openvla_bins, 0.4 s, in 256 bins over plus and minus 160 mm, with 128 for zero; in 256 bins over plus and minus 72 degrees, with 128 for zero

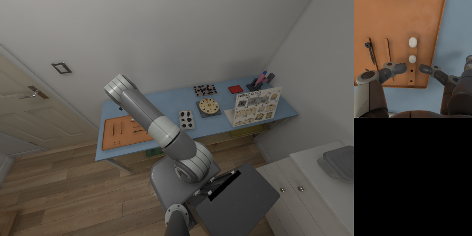R -360 -17 1065, 1 56 83, -22 -81 54, 28, tips 0 -27 158, 30 124 157, 0 25 161, -30 124 157. Base. Head -34 57. Camera 939, 0 -55 -83

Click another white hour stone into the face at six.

125 130 130 128 128 128 47 128 128 128 128 128 128 128 128 128 128 128 128 128 128 128 128 128
